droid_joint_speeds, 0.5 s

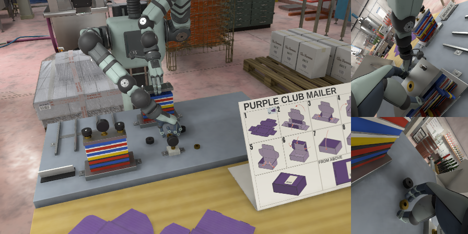R joints 105 5 36 68 -1 -33 -79, 568 13 12, 0 0 -100, 13 99 0, 32, tips 13 17 104, 20 62 105, 5 61 105, -8 34 56. L joints 147 -3 57 123 51 0 28, 419 1 150, -2 2 -100, -100 2 2, 53, tips 13 -8 105, 19 -75 107, 5 -74 105, -8 -37 47. Torso joints 667. Base. Camera 1526 -210 648, -84 22 -49, 28 96 -4

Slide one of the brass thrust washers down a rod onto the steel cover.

[0.00, 0.00, 0.00, 0.00, 0.00, 0.00, 0.00, 0.59, -0.002, 0.001, 0.002, 0.000, 0.000, 0.000, 0.002, 0.000, 0.000, 0.000, 0.000, 0.000, -0.06, -0.04, -0.04, 0.01, -0.01, 0.08, 0.04, 0.53, 0.000, 0.000, 0.000, 0.000, 0.000, 0.000, 0.000, 0.000, 0.000, 0.000, 0.000, 0.000, 0.000, 0.000, 0.000, 0.000]
